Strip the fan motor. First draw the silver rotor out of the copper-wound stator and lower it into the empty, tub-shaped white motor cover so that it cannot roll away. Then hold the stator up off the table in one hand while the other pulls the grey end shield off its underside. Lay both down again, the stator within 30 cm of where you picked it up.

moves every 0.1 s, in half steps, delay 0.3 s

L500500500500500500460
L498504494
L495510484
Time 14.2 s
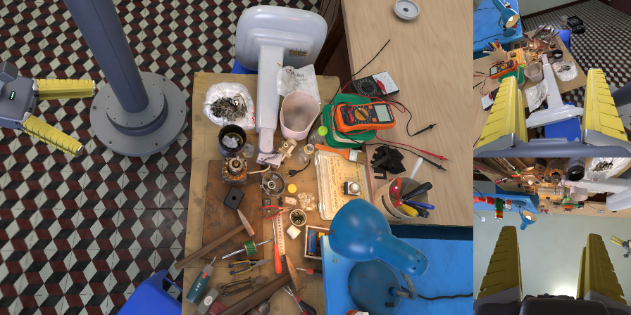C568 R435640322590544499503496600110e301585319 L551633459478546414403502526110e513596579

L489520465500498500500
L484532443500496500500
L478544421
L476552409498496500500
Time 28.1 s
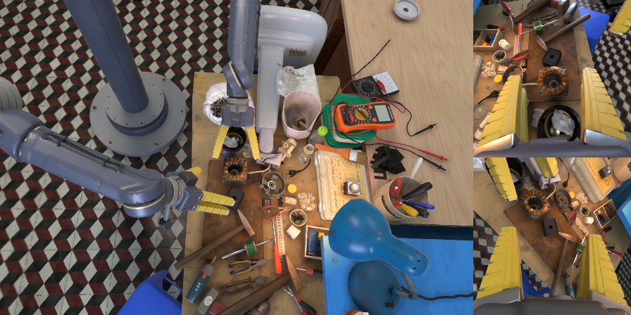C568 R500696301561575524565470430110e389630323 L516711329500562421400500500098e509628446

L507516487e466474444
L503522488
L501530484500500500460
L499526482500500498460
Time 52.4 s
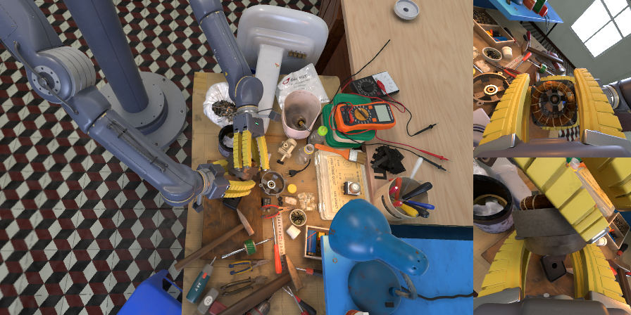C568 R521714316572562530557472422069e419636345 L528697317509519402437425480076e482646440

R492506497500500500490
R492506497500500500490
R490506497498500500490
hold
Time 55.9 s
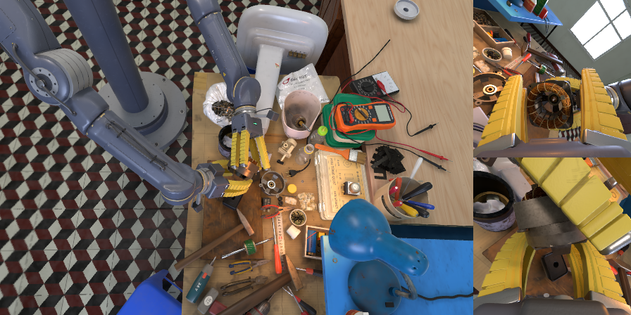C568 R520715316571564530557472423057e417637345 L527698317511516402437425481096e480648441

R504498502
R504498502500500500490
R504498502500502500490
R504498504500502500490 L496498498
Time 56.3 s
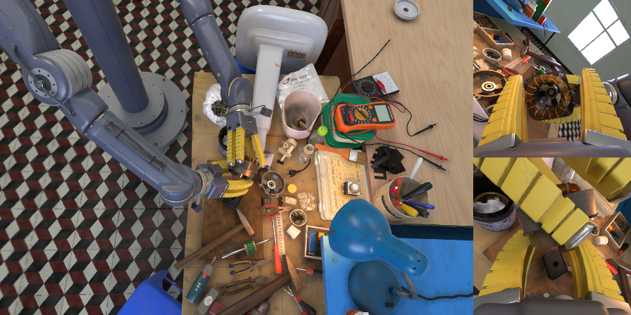C568 R520715316571563530557472423058e417637345 L524699319514510401436425483096e476652443

R504498504500500500490
L496498496498500500500
R504498502502502500460
R502500502502502500490 L496496496
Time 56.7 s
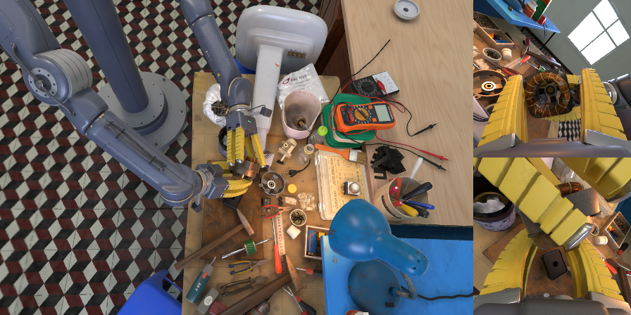C568 R520715316571563530557472423048e417637345 L524699320514510402436425483096e476652443

R502500504500500500490
R500500500500500500490 L500500500500500500500
hold
hold
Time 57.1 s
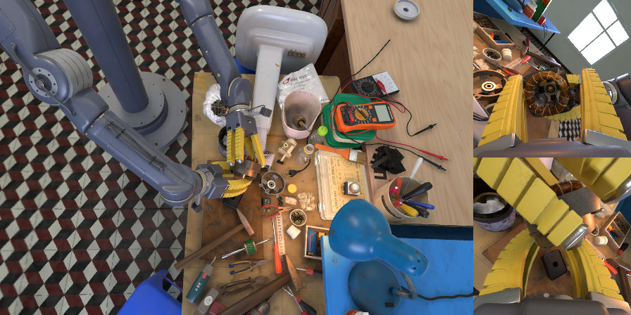C568 R520715316572563530557472423044e417637345 L524699320514509401436425484096e476652442

R500498502500500500490
R500498502500500500490
R500500502500500500490
R500500502500500500490
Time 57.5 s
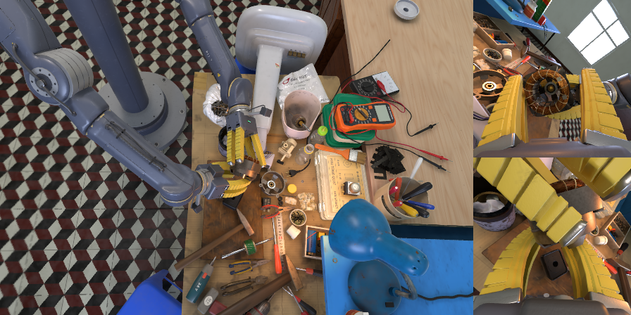C568 R520715316572563530557472423041e418637345 L524699320514509401436425484096e476652442

hold
hold
hold
hold
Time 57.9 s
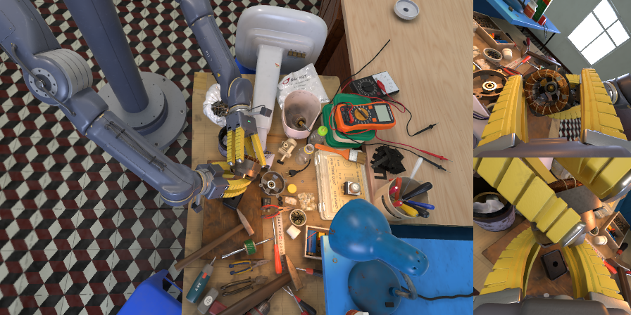C568 R520715316572563530557472423040e417637345 L525699320515509401436425484096e476652442

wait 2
L498496498500500500495
L502496498496496504500
L506498500495490508491
L508498501491486515500
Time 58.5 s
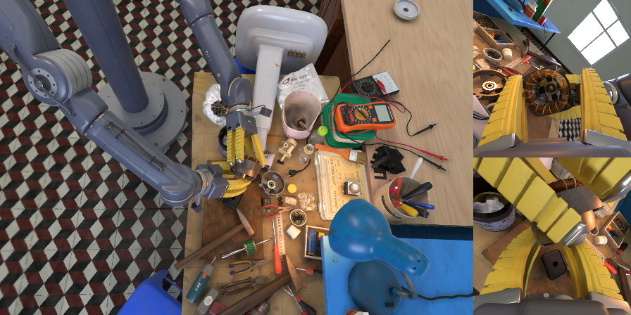C568 R520715316572563530557472423040e417637345 L525699320515509401436425483096e476652442

R500498502 L510500503489484517487
L510500503489482519500
L508500499489482517500
L504498500493488511500
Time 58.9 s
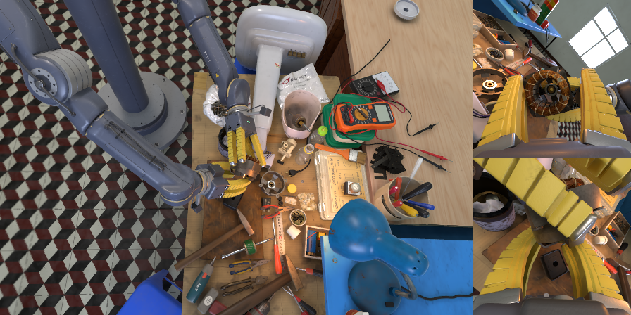C568 R520715316572563530557472423040e417637345 L526699320520507402441421483093e474652441

Le502502504
hold
Le511502509
L498500498
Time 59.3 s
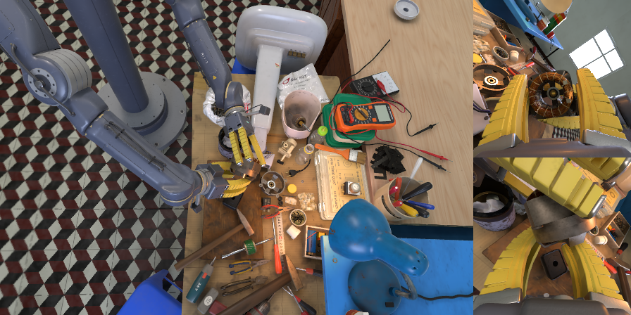C568 R520715316571563530557472423040e417637345 L528700321530503405452414482084e471651439

Le513500507
Le513500507
L498498498500498502496e515500511
L500498500496496506500
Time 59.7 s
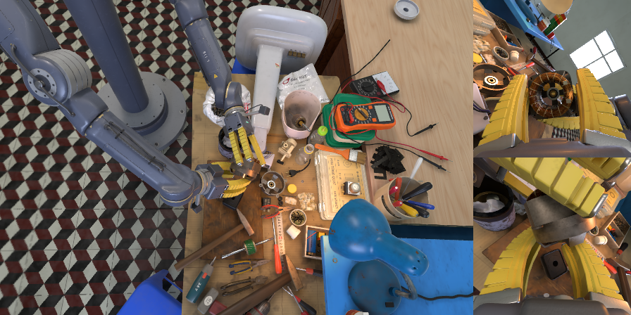C568 R520715316572563530557472423040e417637345 L528699321530503405452414482084e473652440

L502500502495492510500
L502500500
L500500498498496504500
hold
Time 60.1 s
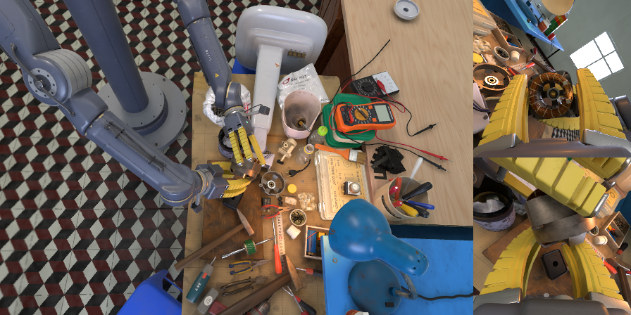C568 R520715316571563530557472423040e417637345 L528700321532502405454413482084e475652441

L498498498500500500460
L498498498500500500460
L498496498500500502460
L496496498498500502490
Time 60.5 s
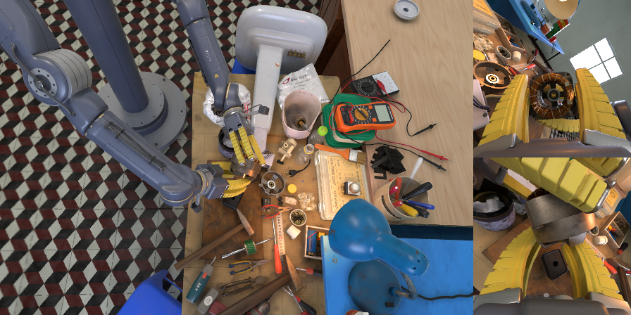C568 R520715316571563530557472423040e417637345 L529700321534502406457412482081e474651440

L498496498498500500490
L496496496498500500490
hold
L498496498
